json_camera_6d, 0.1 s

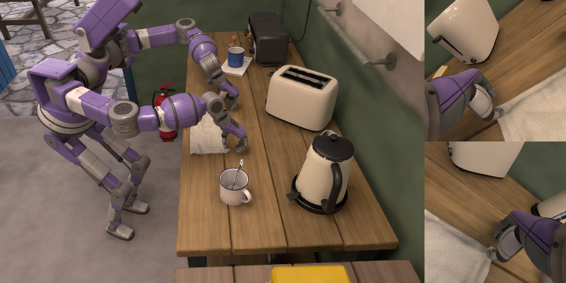R 76 17 1202, -15 75 65, 99 10 12, 30, tips 15 25 124, 21 69 126, 4 70 125, -13 69 121. L 67 -152 1398, -15 75 65, -99 -9 -12, 17, tips 15 -24 124, 15 -69 125, 6 -44 74, -10 -41 66. Camera 1691, -2 -75 -66
{"right": {"position": [0.076, 0.017, 1.202], "rotation": [-0.026, -0.657, 0.754, 0.989, 0.095, 0.117], "gripper": 0.030, "thumb": [0.015, 0.025, 0.124], "index": [0.021, 0.069, 0.126], "middle": [0.004, 0.070, 0.125], "ring": [-0.013, 0.069, 0.121]}, "left": {"position": [0.067, -0.152, 1.398], "rotation": [0.030, 0.655, -0.755, -0.989, -0.091, -0.118], "gripper": 0.017, "thumb": [0.015, -0.024, 0.124], "index": [0.015, -0.069, 0.125], "middle": [0.006, -0.044, 0.074], "ring": [-0.010, -0.041, 0.066]}}

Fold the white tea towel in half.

{"right": {"position": [0.082, 0.017, 1.202], "rotation": [-0.028, -0.661, 0.750, 0.998, 0.027, 0.061], "gripper": 0.030, "thumb": [0.015, 0.024, 0.124], "index": [0.021, 0.070, 0.126], "middle": [0.004, 0.070, 0.125], "ring": [-0.013, 0.070, 0.122]}, "left": {"position": [0.073, -0.153, 1.398], "rotation": [0.030, 0.659, -0.751, -0.997, -0.032, -0.068], "gripper": 0.018, "thumb": [0.015, -0.024, 0.124], "index": [0.015, -0.070, 0.125], "middle": [0.006, -0.044, 0.074], "ring": [-0.010, -0.041, 0.066]}}
